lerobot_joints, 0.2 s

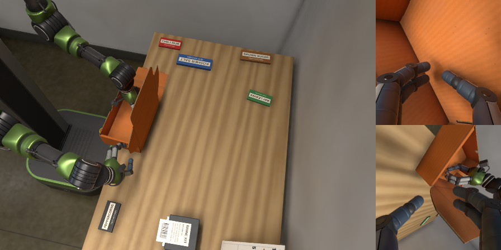R joints 16 2 98 23 -79 -132, 507 -188 146, 3 78 -63, -62 50 60, 46, tips 0 -32 145, 12 31 147, -12 31 146. L joints -21 0 85 -2 -89 -24, 487 30 23, 43 -42 -80, -56 57 -60, 18, tips 0 14 143, 12 -21 146, -12 -21 147. Torso joints 719. Base. Camera 783 -508 1200, -6 42 -91, 98 20 2
{"right_j1.pos": 15.6, "right_j2.pos": 1.7, "right_j3.pos": 97.9, "right_j4.pos": 22.5, "right_j5.pos": -79.5, "right_j6.pos": -132.3, "right_grip.pos": 37, "right_thumb_x.pos": 0.0, "right_thumb_y.pos": -32.3, "right_thumb_z.pos": 145.3, "right_index_x.pos": 11.5, "right_index_y.pos": 30.9, "right_index_z.pos": 146.6, "right_middle_x.pos": -11.5, "right_middle_y.pos": 31.0, "right_middle_z.pos": 146.4, "left_j1.pos": -21.1, "left_j2.pos": 0.3, "left_j3.pos": 85.5, "left_j4.pos": -1.5, "left_j5.pos": -88.5, "left_j6.pos": -24.2, "left_grip.pos": 14, "left_thumb_x.pos": 0.0, "left_thumb_y.pos": 14.1, "left_thumb_z.pos": 143.1, "left_index_x.pos": 11.5, "left_index_y.pos": -20.9, "left_index_z.pos": 146.3, "left_middle_x.pos": -11.5, "left_middle_y.pos": -21.2, "left_middle_z.pos": 146.5, "t1.pos": 719.3, "forward.pos": 0.0, "left.pos": 0.0, "turn_left.pos": 0.0}

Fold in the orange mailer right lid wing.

{"right_j1.pos": 15.5, "right_j2.pos": 5.2, "right_j3.pos": 90.1, "right_j4.pos": 32.0, "right_j5.pos": -72.1, "right_j6.pos": -138.2, "right_grip.pos": 37, "right_thumb_x.pos": 0.0, "right_thumb_y.pos": -32.5, "right_thumb_z.pos": 145.3, "right_index_x.pos": 11.5, "right_index_y.pos": 31.1, "right_index_z.pos": 146.5, "right_middle_x.pos": -11.5, "right_middle_y.pos": 31.3, "right_middle_z.pos": 146.4, "left_j1.pos": -21.2, "left_j2.pos": 0.6, "left_j3.pos": 83.6, "left_j4.pos": -1.3, "left_j5.pos": -86.9, "left_j6.pos": -24.2, "left_grip.pos": 37, "left_thumb_x.pos": 0.0, "left_thumb_y.pos": 43.6, "left_thumb_z.pos": 149.0, "left_index_x.pos": 11.5, "left_index_y.pos": -21.3, "left_index_z.pos": 146.1, "left_middle_x.pos": -11.5, "left_middle_y.pos": -20.6, "left_middle_z.pos": 146.9, "t1.pos": 718.3, "forward.pos": -0.1, "left.pos": 0.0, "turn_left.pos": 0.0}
